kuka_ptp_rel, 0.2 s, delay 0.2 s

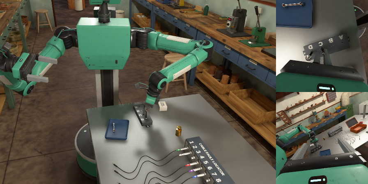R joints 61 28 -13 81 -69 87 -31, 675 -195 381, 7 98 -17, 97 -10 -20, 110. L joints 94 56 -105 114 -81 68 -51, 509 225 48, -7 -25 -97, -96 27 0, 10. Torso joints 608. Camera 1544 65 792, -85 9 -51, 9 100 4

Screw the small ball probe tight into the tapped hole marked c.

L: PTP_REL {A1 1.08, A2 0.01, A3 -1.25, A4 0.59, A5 -0.55, A6 -1.02, A7 4.40}
